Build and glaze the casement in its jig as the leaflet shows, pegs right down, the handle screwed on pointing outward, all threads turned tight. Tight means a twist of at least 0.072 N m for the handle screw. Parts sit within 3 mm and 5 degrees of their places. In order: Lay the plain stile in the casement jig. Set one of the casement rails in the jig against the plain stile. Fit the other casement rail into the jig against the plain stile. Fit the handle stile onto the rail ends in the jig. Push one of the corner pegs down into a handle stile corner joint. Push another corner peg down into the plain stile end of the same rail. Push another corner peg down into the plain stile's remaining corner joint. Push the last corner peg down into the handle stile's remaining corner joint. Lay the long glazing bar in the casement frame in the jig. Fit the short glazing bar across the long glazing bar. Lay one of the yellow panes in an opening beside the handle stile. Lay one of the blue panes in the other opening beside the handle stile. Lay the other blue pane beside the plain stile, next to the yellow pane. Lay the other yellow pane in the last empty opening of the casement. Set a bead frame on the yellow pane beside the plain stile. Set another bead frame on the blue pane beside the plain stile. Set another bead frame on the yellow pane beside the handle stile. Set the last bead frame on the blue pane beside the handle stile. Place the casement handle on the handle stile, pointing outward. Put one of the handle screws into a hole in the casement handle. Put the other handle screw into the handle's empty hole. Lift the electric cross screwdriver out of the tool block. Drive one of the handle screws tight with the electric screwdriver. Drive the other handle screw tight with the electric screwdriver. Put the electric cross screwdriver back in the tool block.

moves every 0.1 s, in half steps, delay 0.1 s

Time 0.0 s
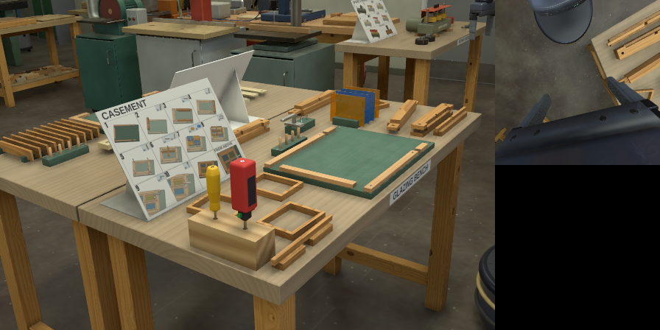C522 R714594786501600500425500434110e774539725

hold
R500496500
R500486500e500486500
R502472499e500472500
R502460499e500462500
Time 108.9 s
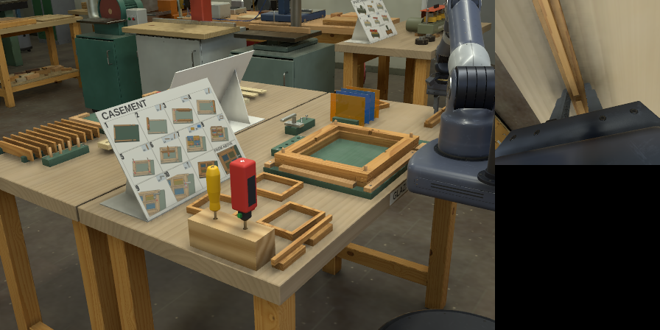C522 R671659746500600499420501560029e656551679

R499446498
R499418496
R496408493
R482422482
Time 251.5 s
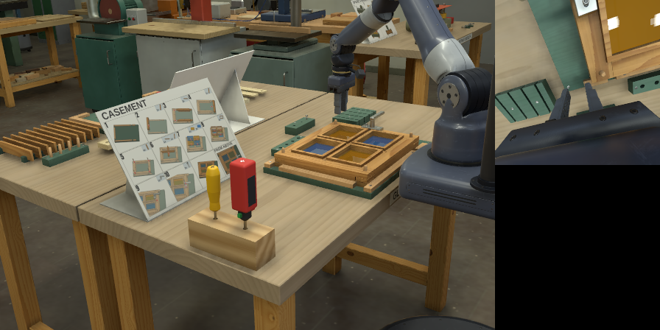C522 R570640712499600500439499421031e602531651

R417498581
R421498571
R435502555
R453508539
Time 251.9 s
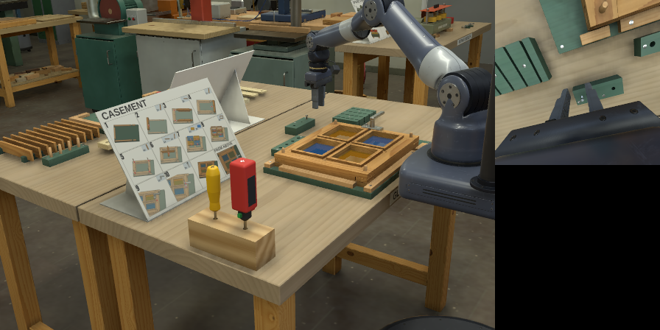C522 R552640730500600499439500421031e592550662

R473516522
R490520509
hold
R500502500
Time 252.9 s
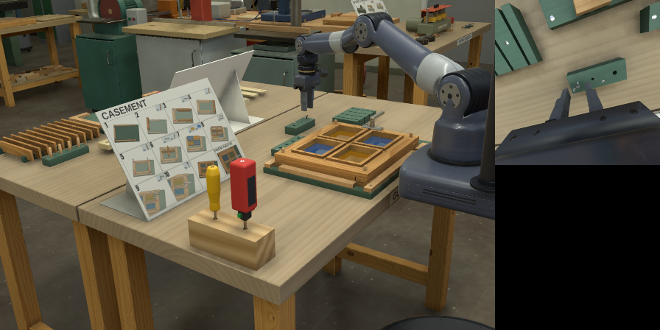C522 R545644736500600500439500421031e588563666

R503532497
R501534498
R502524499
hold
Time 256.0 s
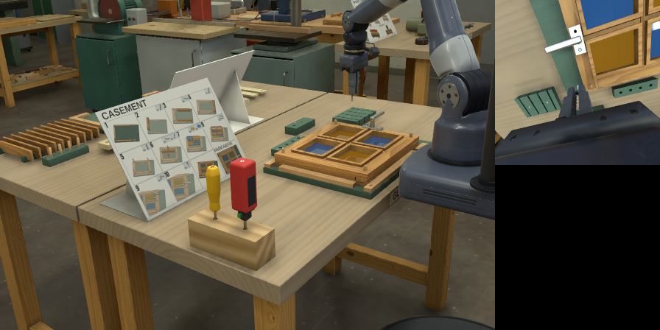C522 R582620693500600500440500420008e613512630

R567510422
R551526441
R530546466
R513560486
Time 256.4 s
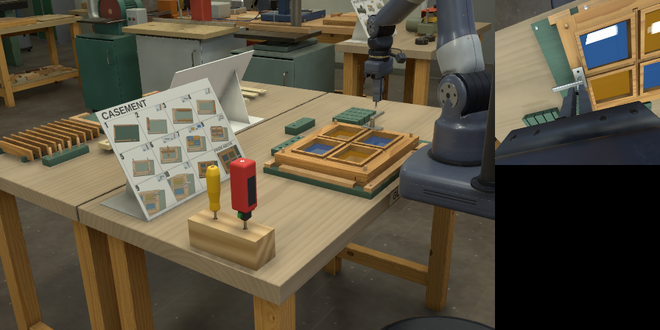C522 R596622676500600500440500420008e621506618

R503556497
R501540498
R502520499
R500506500
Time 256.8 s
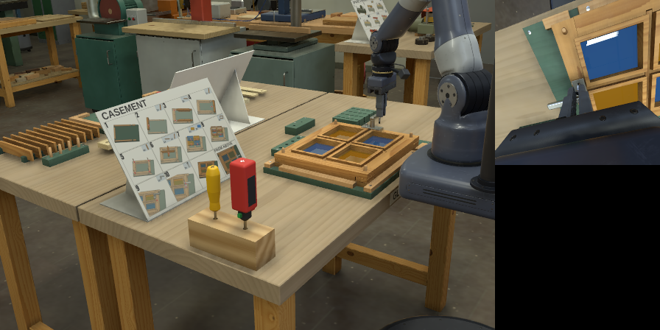C522 R598634674501600499440500420008e619509624

hold
hold
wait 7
R500502500
hold
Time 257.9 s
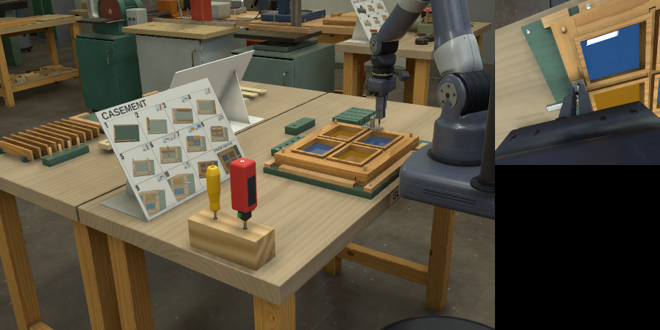C522 R598634674501600500440500420008e618509625

hold
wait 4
R500502500
R499506498
R499510498
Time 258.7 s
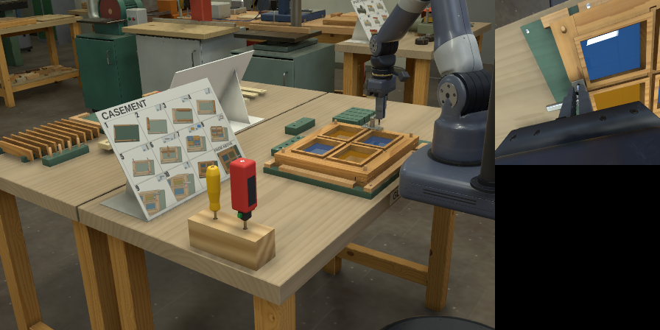C522 R598635674501600499440500420008e618509626

R500510500
R500510500
R502512499
R502512499
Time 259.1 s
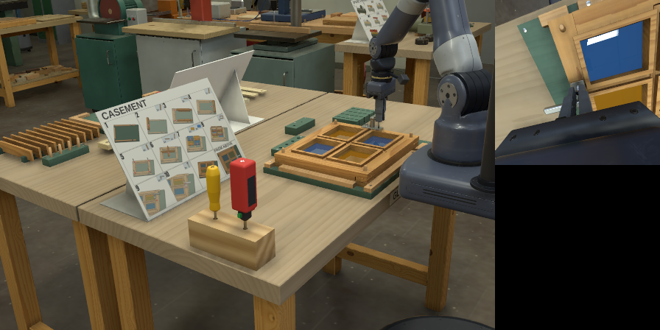C522 R598637674501600499440500420008e617510627

R502510499
R500510500
R500512500
R500510500
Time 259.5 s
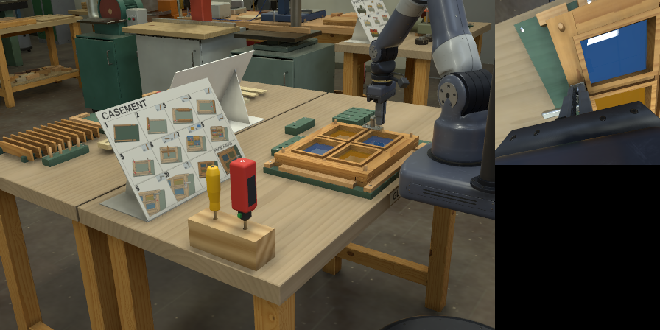C522 R598640674501600499440500420008e616511629

R502510499
R502506499
hold
R500500500
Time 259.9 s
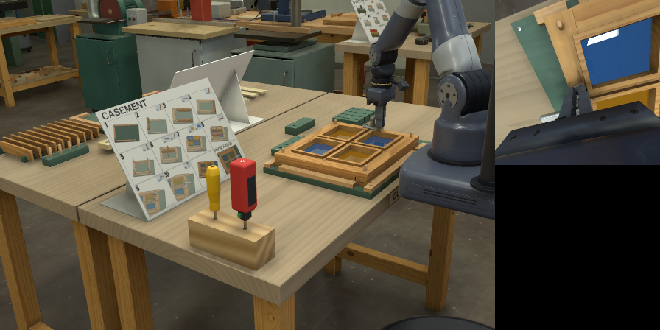C522 R598642674501600499440500420008e616512631

hold
hold
R502498499500500500510
R502498499500500500509
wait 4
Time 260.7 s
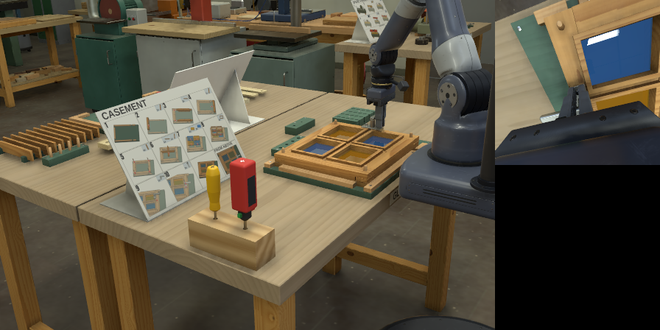C522 R598642674501600499440500420008e616512631

hold
hold
R498478492500498500500
R491452484500496500540
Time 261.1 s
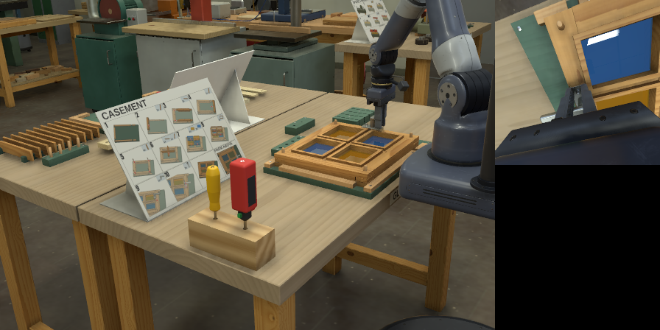C522 R598642673501600499440500420017e616512631

R480430466500492500540
R469414453500486500540
R465406444500484500535
R462402440498484501500
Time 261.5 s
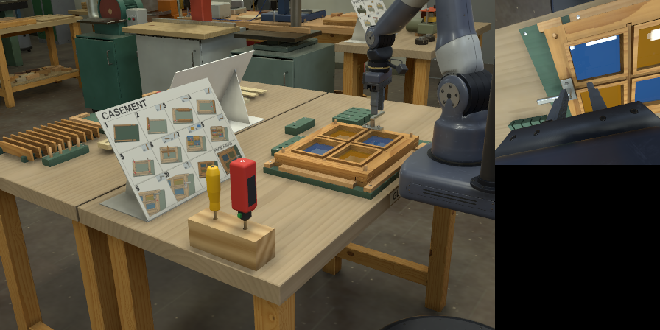C522 R592625666501600500447501415043e620506617

R462404440498484501500
R459406437498482501500
R453422426498480501500
R446442416498478501500
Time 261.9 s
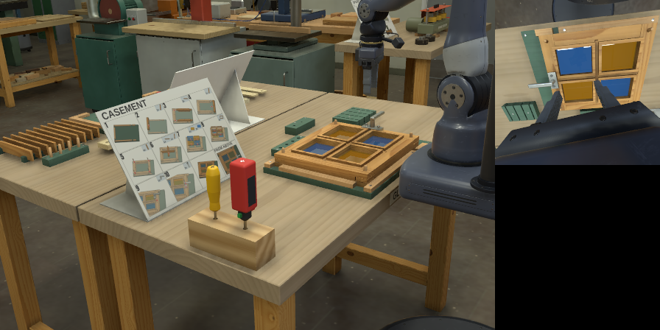C522 R583604652501600500458500409064e628502597

R437466406498474501500
R433488401498472501500
R432498397498470501500
R432500397498470501500
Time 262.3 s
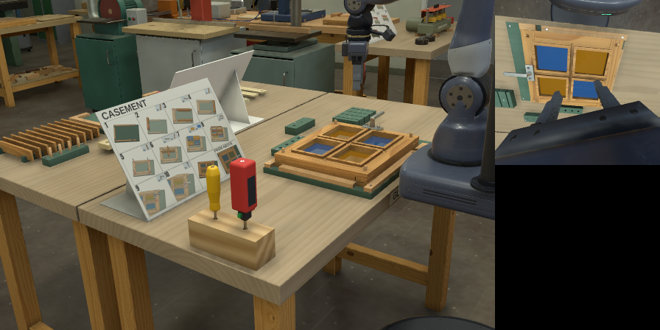C522 R570598631501600500477501403064e634502591

R432500397498472501500
R432502395498472501500
R432502397498470501500
R432502397498470501500
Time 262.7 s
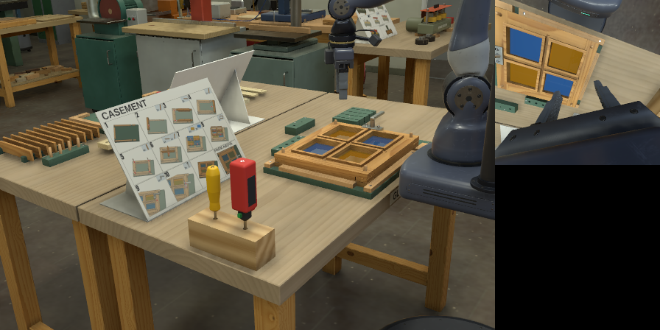C522 R555598609501600501498501400064e630502592

R432502395496472501500
R434502396496472501500
R432500397498470501500
R432500395498470501500
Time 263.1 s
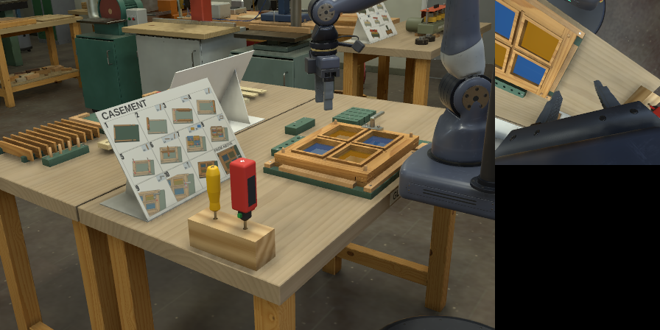C522 R540598587501600500520500402064e618503591

R432502395498472501500
R432502395499472502500
R432502397499470502500
R435502398498470501500
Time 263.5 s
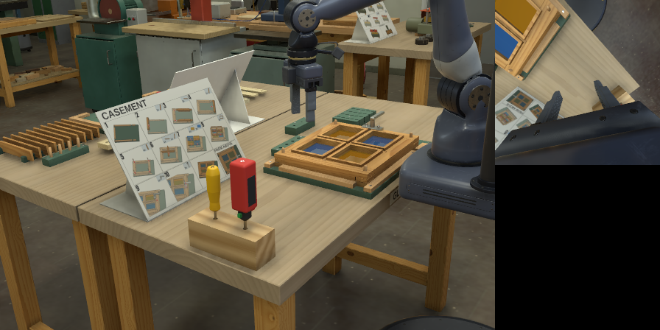C522 R525598564501600501540501409064e603507585

R432502397498470501500
R432500397498472501500
R435500398498472501500
R435500398498472501500
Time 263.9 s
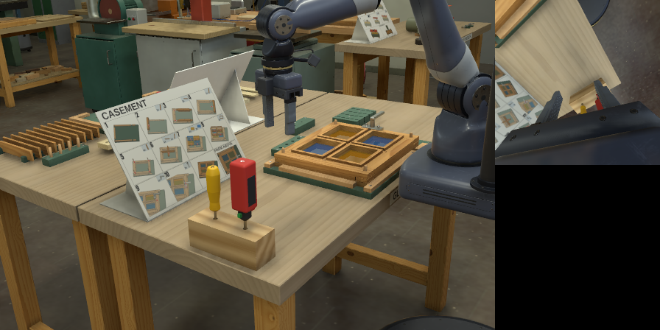C522 R510598541501600501560500420064e587516574

R438500404499474502500
R443500413499476502500
R454500428498478501500
R462500442498482501500
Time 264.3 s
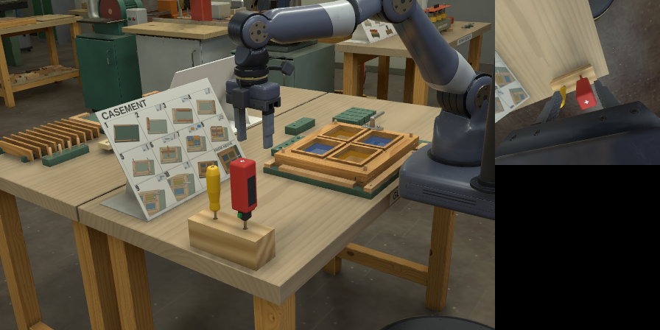C522 R496598521501600500574500433064e573531561

R474500460501488502500
R484500475501494502500
R494500487
hold
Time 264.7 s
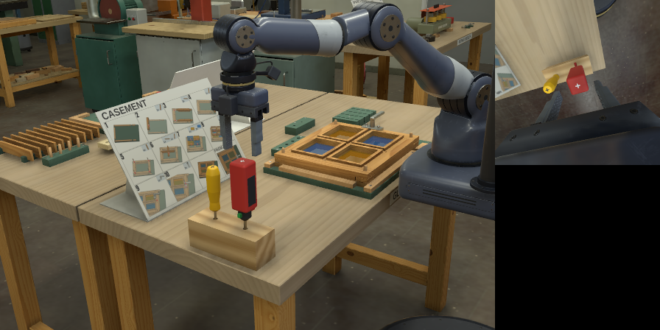C522 R491599513500600501579500439064e565544554

R502498501
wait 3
R503498503
hold
R503498503
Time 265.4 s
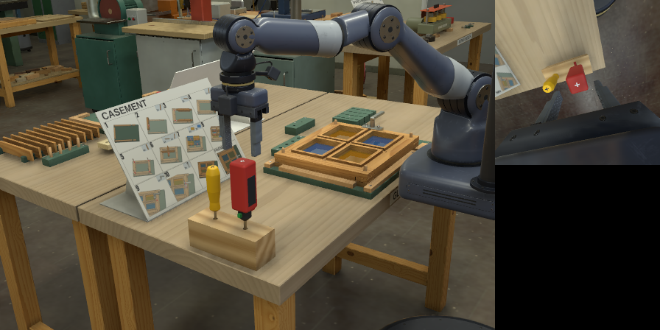C522 R491599513500600500579500439064e565544554

hold
hold
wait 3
R502518501498498501500
R505538503
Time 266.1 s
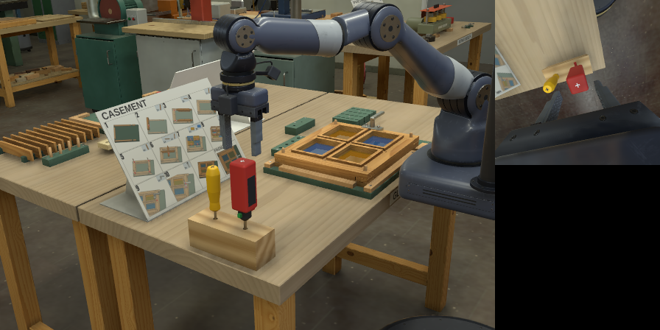C522 R491599513500600500579500439064e565544554

R505554503
R502560501
R502558499
R502548499
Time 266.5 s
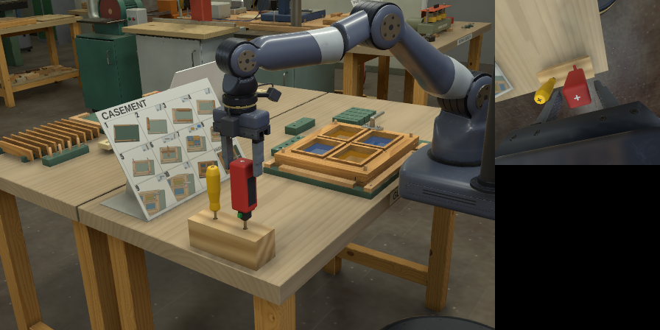C522 R491611513500600500580500439064e565543555

R502536501
R501522502
R502508501
hold
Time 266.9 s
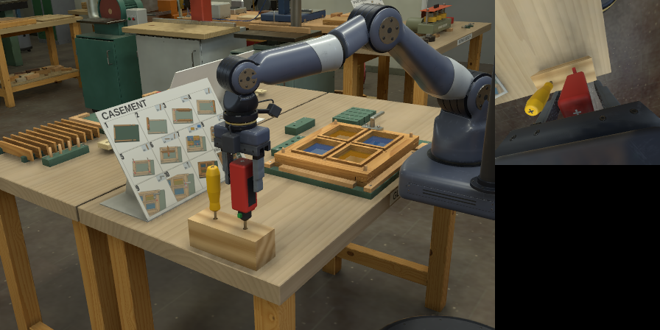C522 R491619513500600500580500439064e565545554

hold
R501498502500500500460
R501498502500500500460
R502498501500500500460
R502498501500500500460
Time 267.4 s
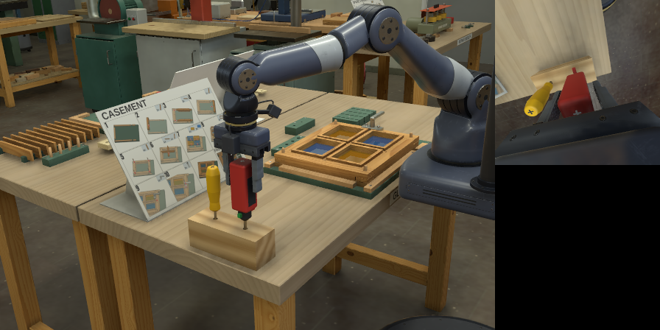C522 R491619513500600500580500439055e565545554

R502498501500500500460
R502498501500500500490
R502498501498500501490
R502498501498500501490
